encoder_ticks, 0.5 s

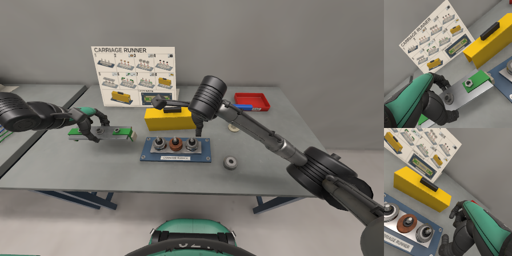R joints 55 20 -55 123 21 -112 65, 439 -12 946, 0 -1 -100, 100 -4 0, 25, tips 16 18 108, 17 73 107, 6 43 74, -10 41 66, -21 39 59. L joints 90 99 -92 132 60 -52 44, 427 347 920, 1 -1 -100, -100 -1 -1, 52, tips 16 -12 125, 24 -79 125, 7 -79 125, -10 -43 56, -22 -42 51. Torso joints 240. Base. Camera 139 2 1287, 65 2 -76, 2 -100 0
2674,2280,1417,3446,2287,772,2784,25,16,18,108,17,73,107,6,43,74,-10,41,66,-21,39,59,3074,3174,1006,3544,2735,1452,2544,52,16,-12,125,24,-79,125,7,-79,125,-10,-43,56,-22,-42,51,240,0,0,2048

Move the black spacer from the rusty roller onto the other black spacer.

2730,2179,1250,3317,2269,852,2898,24,16,20,106,16,74,107,6,44,74,-10,41,67,-21,39,59,3076,3175,1009,3547,2738,1448,2543,37,18,-42,119,23,-63,123,5,-64,122,-11,-43,55,-22,-41,51,240,0,0,2048
